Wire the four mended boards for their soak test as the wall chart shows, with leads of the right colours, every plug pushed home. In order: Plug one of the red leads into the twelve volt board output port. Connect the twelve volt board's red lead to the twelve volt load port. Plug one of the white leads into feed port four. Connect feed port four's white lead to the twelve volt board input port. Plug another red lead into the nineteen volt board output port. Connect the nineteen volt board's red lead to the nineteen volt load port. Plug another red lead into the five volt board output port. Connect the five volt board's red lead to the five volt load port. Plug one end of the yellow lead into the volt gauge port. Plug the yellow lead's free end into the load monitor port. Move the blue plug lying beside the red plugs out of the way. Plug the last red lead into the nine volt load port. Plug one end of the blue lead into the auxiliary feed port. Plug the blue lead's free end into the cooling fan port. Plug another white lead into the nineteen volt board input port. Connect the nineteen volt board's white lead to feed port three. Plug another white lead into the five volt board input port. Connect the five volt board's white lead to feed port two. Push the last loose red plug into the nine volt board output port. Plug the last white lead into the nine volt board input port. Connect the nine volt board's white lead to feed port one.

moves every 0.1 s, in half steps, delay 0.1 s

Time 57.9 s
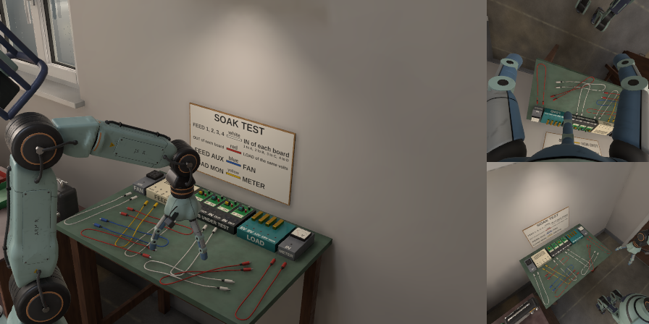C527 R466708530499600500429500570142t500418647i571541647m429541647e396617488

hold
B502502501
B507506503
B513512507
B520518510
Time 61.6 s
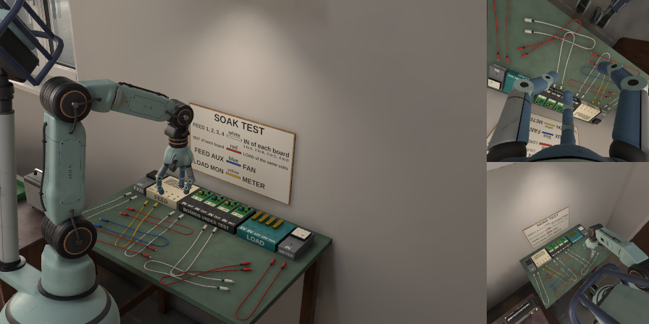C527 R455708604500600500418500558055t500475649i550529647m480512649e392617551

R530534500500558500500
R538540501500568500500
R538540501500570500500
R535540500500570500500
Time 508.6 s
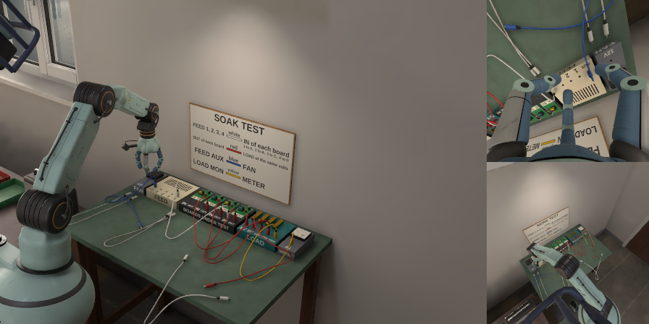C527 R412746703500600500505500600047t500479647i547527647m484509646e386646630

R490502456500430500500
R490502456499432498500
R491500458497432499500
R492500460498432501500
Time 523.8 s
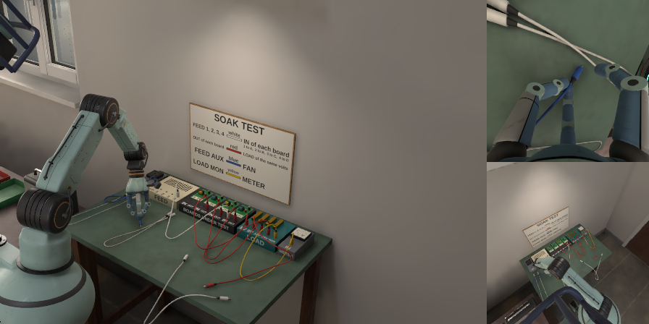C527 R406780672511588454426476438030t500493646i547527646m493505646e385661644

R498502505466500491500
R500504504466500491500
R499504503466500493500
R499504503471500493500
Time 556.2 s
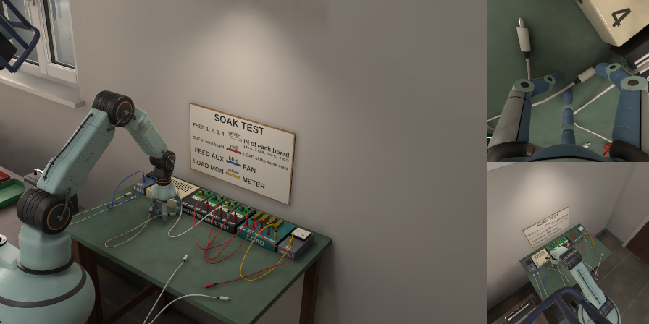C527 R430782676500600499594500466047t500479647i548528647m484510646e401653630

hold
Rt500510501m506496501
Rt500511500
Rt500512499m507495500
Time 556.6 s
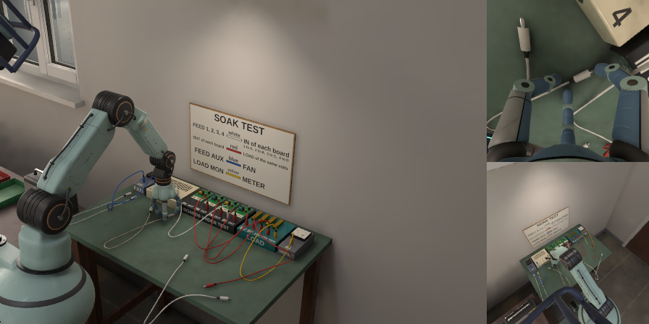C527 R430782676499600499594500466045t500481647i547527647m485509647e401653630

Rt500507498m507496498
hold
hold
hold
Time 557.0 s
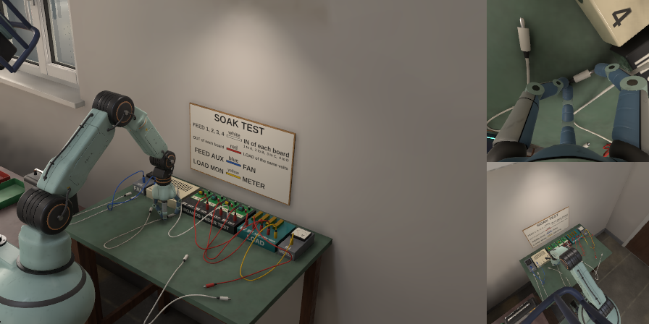C527 R430782676499600499594500466031t500493646i547527647m492505646e401653630

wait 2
Rt500490500m493504500
hold
Rt500488501m492504501
hold
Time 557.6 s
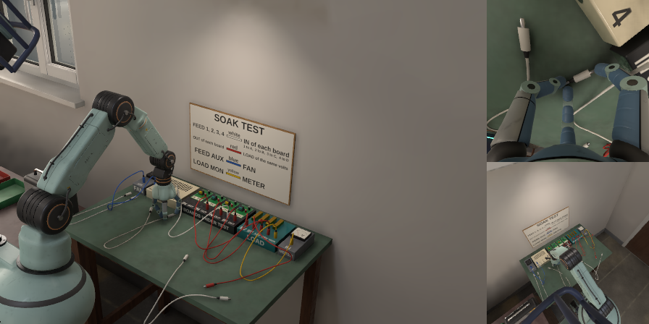C527 R430782676499600499594500466039t500486646i547527647m489507646e401653630

hold
Rt500499500
Rm499501500
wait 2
R499482498500498500500
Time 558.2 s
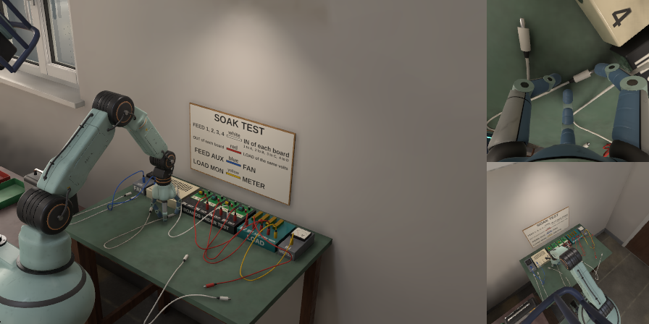C527 R430782676499600499594500466047t500479647i547527647m484510647e401653630

R497462497502498499500
R497456497
R497462497
R499478498
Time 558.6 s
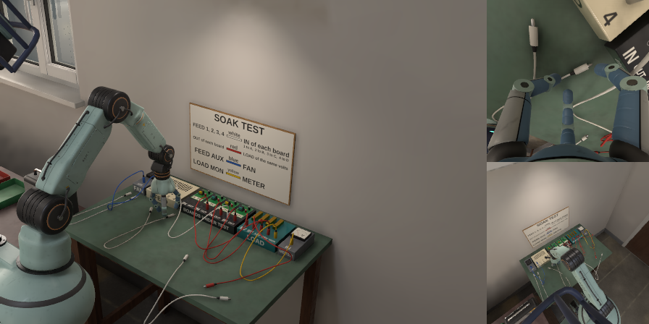C527 R429775676500600500594500467047t500479647i547527647m483510647e399648627

R500492500
hold
hold
R497514499498502501500
R494526496498504501500
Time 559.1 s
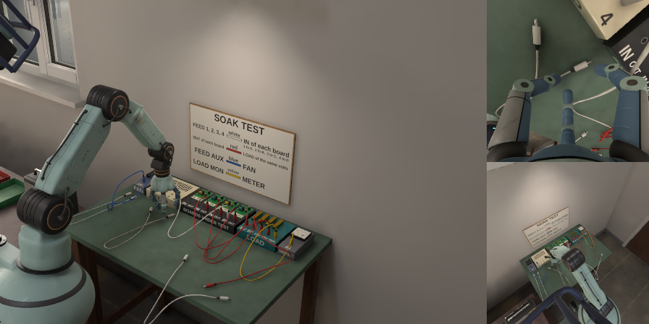C527 R429773676500600500594500467047t500479647i547527647m483510647e398647626

R497530497
R499528498500502500500
R500518500
hold
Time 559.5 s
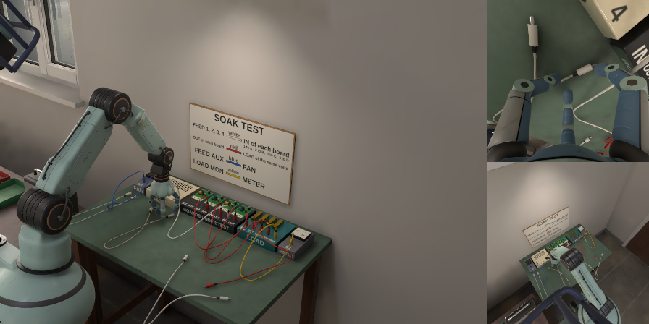C527 R428779675499600499594500465047t500479647i547527647m483510647e399650628

hold
R500500500
R500502500501500502500
R500504500
R500506500
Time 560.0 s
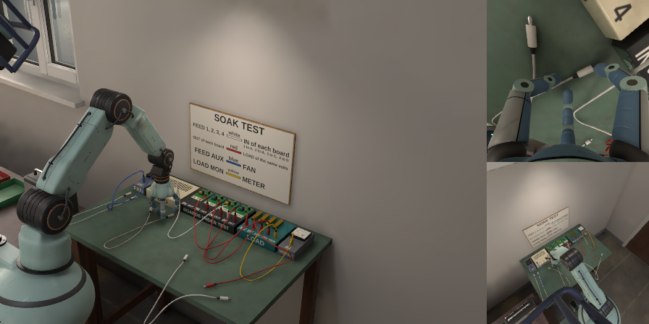C527 R428780675499600499593501465047t500479647i547527647m483510647e399651628

R500508500
R501508502
R503508501
R503508501
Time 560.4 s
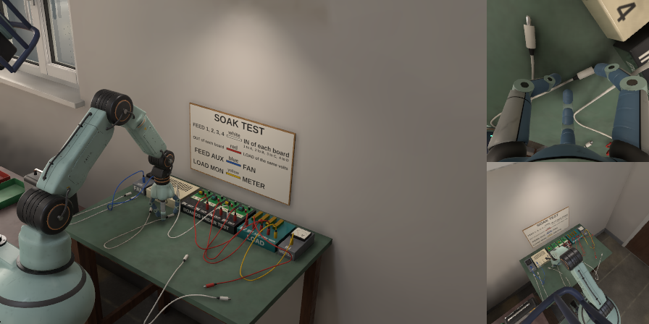C527 R428781675499600499593501464047t500479647i547527647m483510647e400651629

R501506502i500501500
hold
R500502500
hold
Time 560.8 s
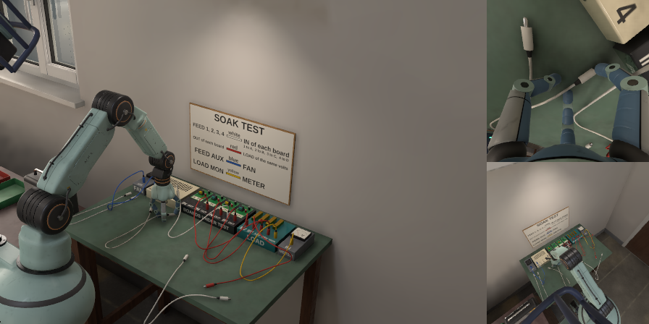C527 R429782676499600500593501464047t500479647i547527647m483510647e400652630

hold
Rt500509500i499500499m507496500
Rt500510500i499499499
Rt500512499m508495499
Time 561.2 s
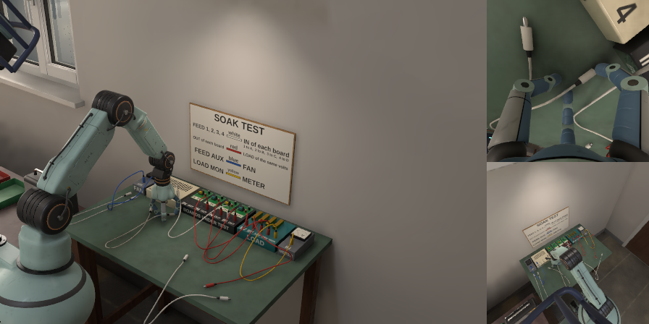C527 R429782676499600500593501464045t500481647i547528646m485509647e400652630

Rt500508499i499499501m507496498
Rt500505499i499499502
hold
Ri498499502
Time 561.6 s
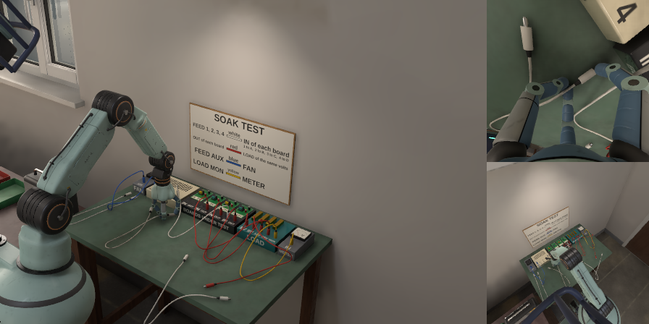C527 R429782676499600500593501464031t500493646i547527647m493505646e400652630

hold
Ri497499500
Ri497499498
Ri498500497
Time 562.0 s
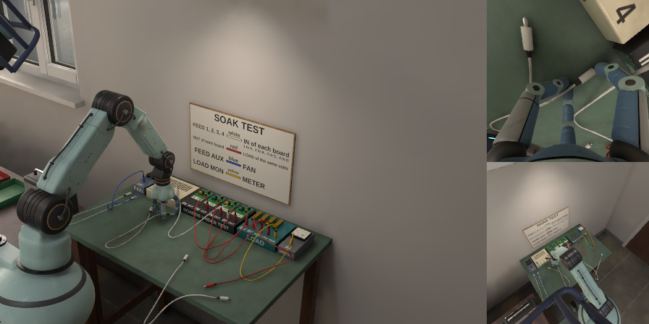C527 R429782676499600500593501464031t500493646i547527648m493505646e400652630

Ri500501497
Ri502502498
Ri503502500
Ri502501501
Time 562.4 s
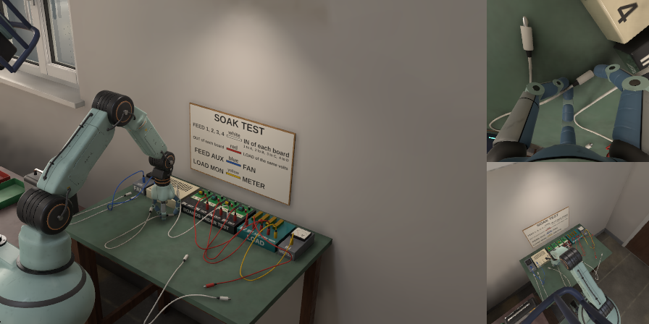C527 R429783676499600499593501464030t500493646i546527645m493505646e400652630

R500500500504500498500i501500502
R499498498515500494500
R498496496526498489500i499499501
R498496494530498483500
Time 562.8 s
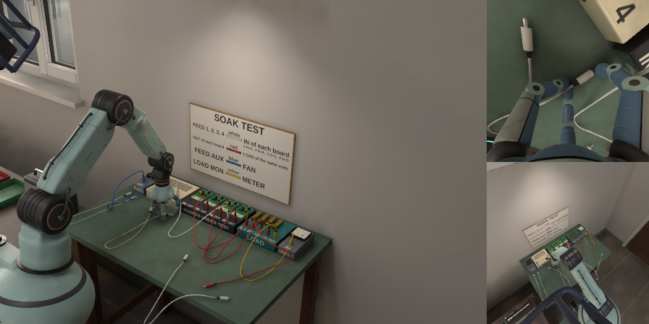C527 R429782676501600504593501464031t500493646i548528646m493505646e400651628

R498496494530498478500
R494496496529498477500
R494496496526498476500
R497496497521500473500
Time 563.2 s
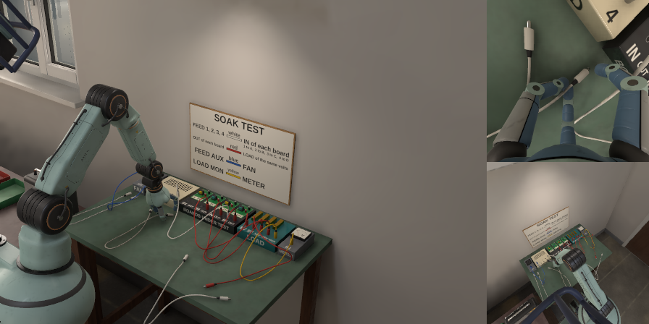C527 R428782675515595526594494465031t500493646i547527647m493505646e397645624

R497498497520502472500
R494500496520504470500
R495500498517504469500
R495502498517504469500
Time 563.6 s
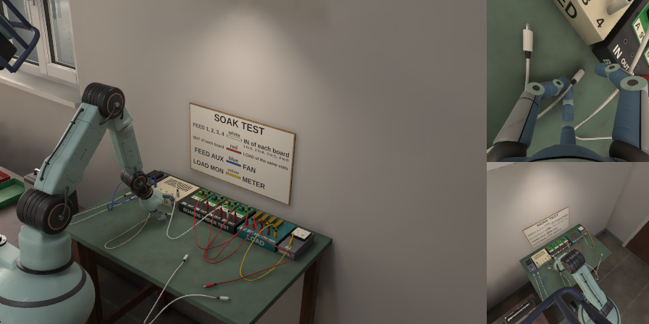C527 R428781675535585541591481463031t500493646i547527647m493505646e394645626

R495502498517506469500
R496502500517508469500
R496502500516508471500
R497502499510504483500
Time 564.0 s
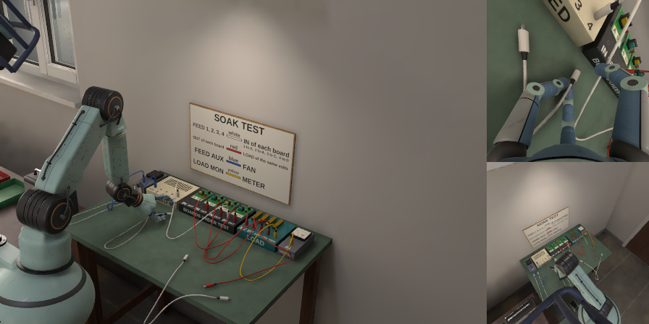C527 R428780675555568548582465455031t500493646i547527647m493505646e391651634

hold
hold
hold
hold
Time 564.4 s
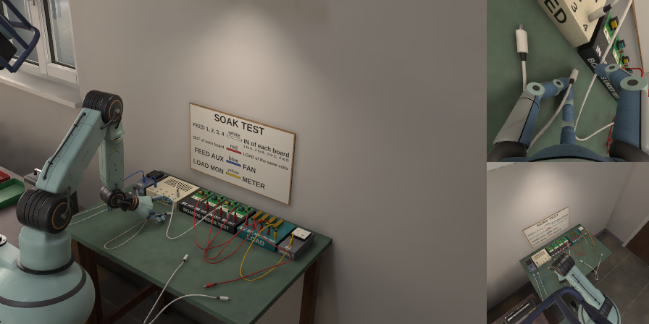C527 R427780675561562550579461452031t500493646i547527647m493505646e390655637

Ri487493500
Ri491495502
Ri494496503
Ri494496502
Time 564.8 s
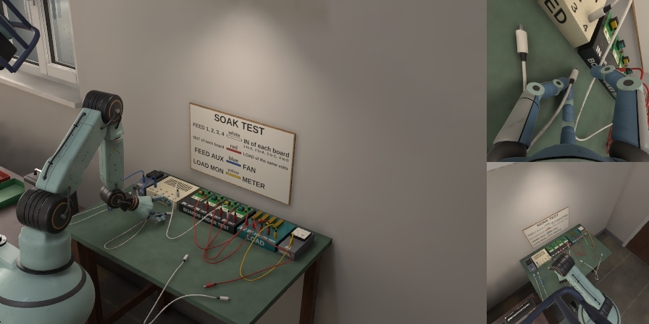C527 R427780675561562550579461452025t500493646i539523647m493505646e390655637

Ri493496502
Ri492495501
Ri491495501
Ri490494500
